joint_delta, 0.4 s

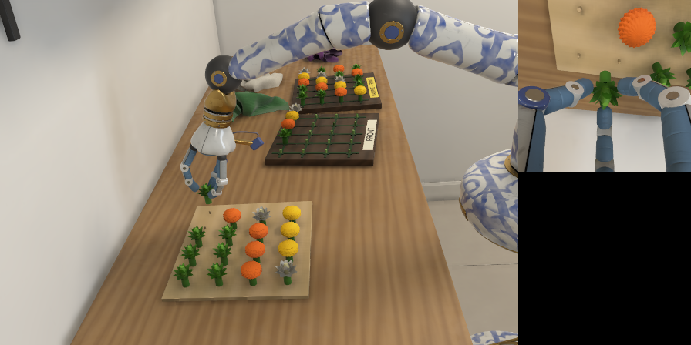R joints -4 58 -12 53 16 54 -78, 750 1 99, 28 4 -96, 33 93 14, 30, tips 0 -22 146, 20 12 146, -20 12 146. Torso joints 511. Base. Camera 469 1045 663, 14 -88 -45, -99 -10 -11

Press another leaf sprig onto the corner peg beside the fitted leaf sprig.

R587417517623504468412485t500512495i485490493m516491492 B500500500
